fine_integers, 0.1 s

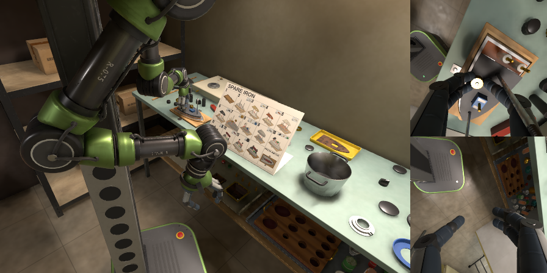R 161 -217 152, 31 1 -95, 95 4 31, 49, tips 0 -34 146, 12 32 147, -12 32 147. L 287 553 56, -1 0 -100, 64 77 -1, 15, tips 0 17 146, 12 -14 147, -12 -17 147. Base. Camera -29 -694 775, 28 76 -59, 95 -31 4
16056,-21685,15199,20130,20945,3285,4927,0,-3392,14581,1151,3245,14669,-1152,3246,14669,28700,55319,5553,-10745,-29466,96,1519,0,1658,14573,1151,-1438,14700,-1151,-1705,14699,0,0,0

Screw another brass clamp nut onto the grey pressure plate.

16086,-21668,15199,20128,20944,3281,4953,0,-3419,14585,1152,3282,14674,-1152,3282,14674,28719,55199,5511,-15878,-27035,166,0,0,1269,14376,1151,-629,14502,-1151,-1148,14496,-6,9,-1
